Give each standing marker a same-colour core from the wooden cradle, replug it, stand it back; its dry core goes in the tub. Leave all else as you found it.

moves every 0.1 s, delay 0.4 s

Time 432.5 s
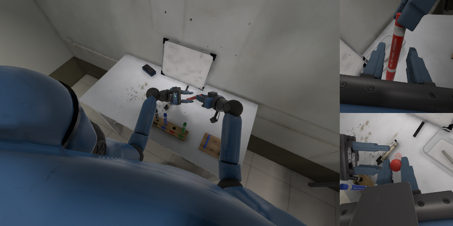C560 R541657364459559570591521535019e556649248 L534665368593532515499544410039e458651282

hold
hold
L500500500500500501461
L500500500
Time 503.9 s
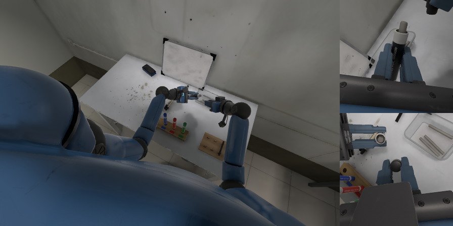C560 R555666358469571563595517527019e557649247 L543673377588542521494554416019e463649290

R513546492489504492500 L514507521512498512500
R511541493491503494500 L514506521512498513500
R508535494495502496500 L514506520512498513500
R504524496498501498500 L513505519511498511500
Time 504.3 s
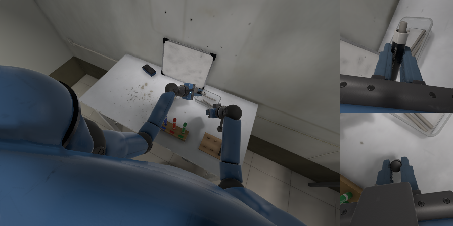C560 R561688354485586549598507518019e557649248 L550676386578553532485567427019e469646295

R502514498 L511504516510498509500
R500506500 L507502510506499506500
R500502500500500500515 L503501504503500503500
hold
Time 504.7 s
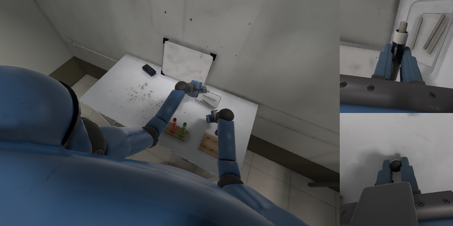C560 R566707351495593537599500513019e557648250 L557679395567560545473575440019e475643301

hold
hold
L500500500
R500500500
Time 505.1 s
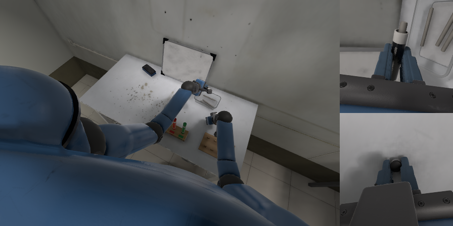C560 R566711351496593537599500512019e557648251 L560681400560561552466578448019e480640304

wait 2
R500495500 L500500499501500502500
R500489500 L500501499503499504500
R500481499501501500500 L501504499506499508500
R500476496501503500496 L501506499509499512500
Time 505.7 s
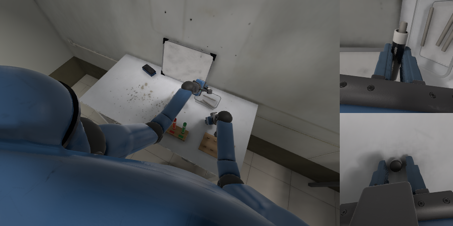C560 R566711351496593537599500512034e557648251 L560681400560561552466578448019e480640304

R501480486501507500500 L502506498510499514500
R502489473501511500500 L502506498511499515500
R504495460501513500500 L502505498511499515500
R504498452501514500500 L501505497511499515500
